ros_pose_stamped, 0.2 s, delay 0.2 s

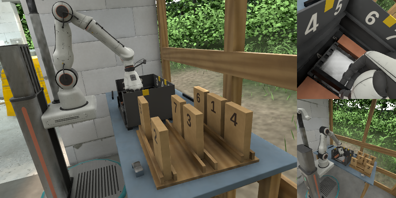R 464 -23 89, 1 35 -94, 4 -94 -35, 8, tips 21 53 176, 33 82 177, 9 82 178, -14 61 79, -31 59 72. Base. Camera 272 -1166 475, 21 92 -32, 96 -26 -11
pose: {position: {x: 0.4644, y: -0.0231, z: 0.0889}, orientation: {x: -0.984, y: -0.017, z: -0.009, w: 0.177}}
gripper: {position: 0.0078}
thumb: {thumb_x: 0.0212, thumb_y: 0.0530, thumb_z: 0.1763}
index: {index_x: 0.0327, index_y: 0.0822, index_z: 0.1775}
middle: {middle_x: 0.0091, middle_y: 0.0819, middle_z: 0.1778}
ring: {ring_x: -0.0141, ring_y: 0.0612, ring_z: 0.0794}
little: {little_x: -0.0313, little_y: 0.0594, little_z: 0.0722}
base: {forward: 0.0000, left: 0.0000, turn_left: 0.000}

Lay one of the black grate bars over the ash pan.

pose: {position: {x: 0.4648, y: -0.0259, z: 0.0857}, orientation: {x: -0.987, y: -0.017, z: -0.008, w: 0.157}}
gripper: {position: 0.0000}
thumb: {thumb_x: 0.0242, thumb_y: 0.0851, thumb_z: 0.1632}
index: {index_x: 0.0303, index_y: 0.0669, index_z: 0.1716}
middle: {middle_x: 0.0081, middle_y: 0.0655, middle_z: 0.1699}
ring: {ring_x: -0.0143, ring_y: 0.0616, ring_z: 0.0791}
little: {little_x: -0.0308, little_y: 0.0594, little_z: 0.0722}
